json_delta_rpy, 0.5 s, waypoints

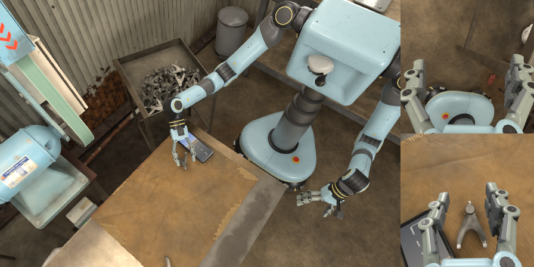R 665 -266 72, 48 66 -57, 81 -59 0, 53. L 490 247 1, 38 -18 -91, 26 -92 29, 104. Camera 1019 20 1067, -43 -28 -86, -60 80 4

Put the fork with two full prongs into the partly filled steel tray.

{"right": {"position": {"x": 1.0, "y": -3.5, "z": -36.6}, "rotation": {"roll": -0.1, "pitch": 0.0, "yaw": -0.1}}, "left": {"position": {"x": 0.0, "y": 0.1, "z": -0.1}}}
